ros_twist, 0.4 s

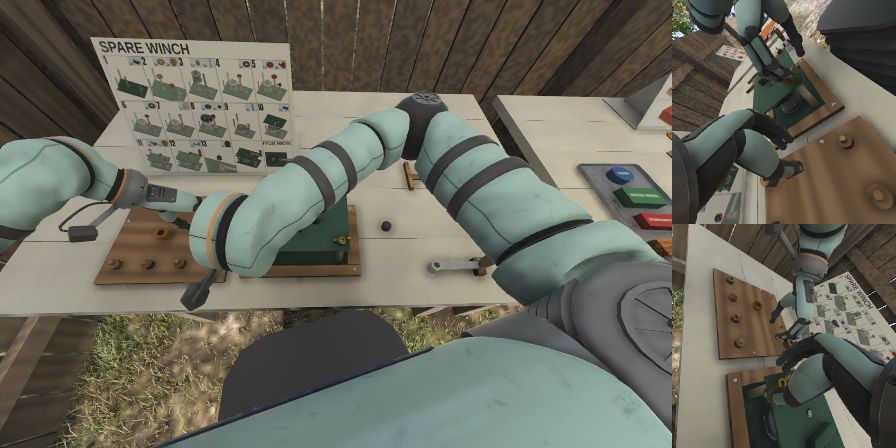R 332 86 125, 0 0 -100, 90 43 0, 32, tips 13 17 104, 20 62 105, 6 62 105. L 425 173 86, 0 0 -100, -1 100 0, 26, tips 13 -20 105, 20 -59 106, 5 -59 106. Base. Camera 128 -19 499, 47 -17 -87, -28 -96 4

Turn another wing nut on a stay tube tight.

right_twist: {linear: {x: 0.016, y: -0.015, z: -0.030}, angular: {x: 0.00, y: 0.00, z: 0.00}}
right_gripper: {position: 0.031}
right_thumb: {thumb_x: 0.000, thumb_y: 0.000, thumb_z: 0.000}
right_index: {index_x: 0.000, index_y: 0.000, index_z: 0.000}
right_middle: {middle_x: 0.000, middle_y: 0.000, middle_z: 0.000}
left_twist: {linear: {x: 0.000, y: 0.001, z: 0.000}, angular: {x: 0.00, y: 0.00, z: 0.00}}
left_gripper: {position: 0.026}
left_thumb: {thumb_x: 0.000, thumb_y: 0.000, thumb_z: 0.000}
left_index: {index_x: 0.000, index_y: 0.000, index_z: 0.000}
left_middle: {middle_x: 0.000, middle_y: 0.000, middle_z: 0.000}
cmd_vel: {linear: {x: 0.000, y: 0.000}, angular: {z: 0.000}}
